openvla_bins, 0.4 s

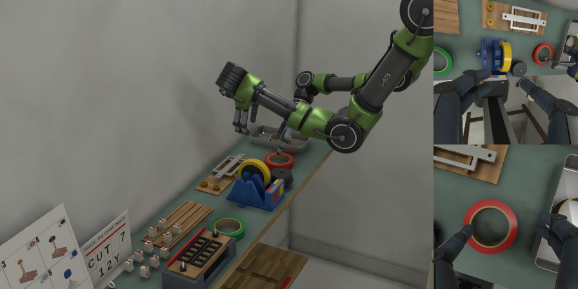R 230 -5 2224, -39 80 46, 14 -45 88, 93, tips 0 -56 145, 12 54 147, -12 54 147. L 97 -62 1886, 9 73 68, 48 -63 61, 42, tips 0 30 145, 12 -29 147, -12 -29 146. Base. Camera 1074, -2 -89 -45

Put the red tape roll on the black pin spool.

126 135 112 126 87 108 190 128 128 128 128 128 128 128 128 128 128 128 128 128 128 128 85 128 128 128 128 128 128 128 128 128 128 128 128
